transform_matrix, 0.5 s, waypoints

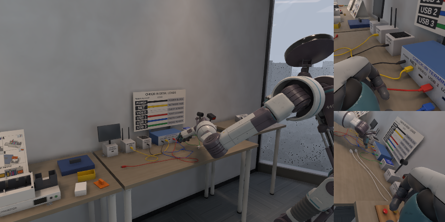R 594 -493 1087, 15 11 -98, 60 78 18, 9, tips 24 37 133, 26 80 135, 8 54 93. L 856 309 843, 53 -9 -84, -16 -99 0, 9, tips 24 -37 133, 26 -80 135, 8 -54 93. Base. Camera -479 1378 1425, 81 -55 -18, -56 -83 0
right matrix: -0.788 0.596 0.155 0.594 0.613 0.783 0.107 -0.493 -0.057 0.179 -0.982 1.087; gripper: 0.009; thumb: 0.024 0.037 0.133; index: 0.026 0.080 0.135; middle: 0.008 0.054 0.093
left matrix: 0.829 -0.163 0.535 0.856 -0.137 -0.987 -0.089 0.309 0.542 0.001 -0.840 0.843; gripper: 0.009; thumb: 0.024 -0.037 0.133; index: 0.026 -0.080 0.135; middle: 0.008 -0.054 0.093
base: 0.000 0.000 0.000

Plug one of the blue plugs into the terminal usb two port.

right matrix: -0.788 0.595 0.156 0.593 0.613 0.783 0.109 -0.492 -0.057 0.182 -0.982 1.087
left matrix: 0.833 -0.146 0.533 0.877 -0.129 -0.989 -0.070 0.300 0.538 -0.010 -0.843 0.809; gripper: 0.010; middle: 0.009 -0.055 0.094
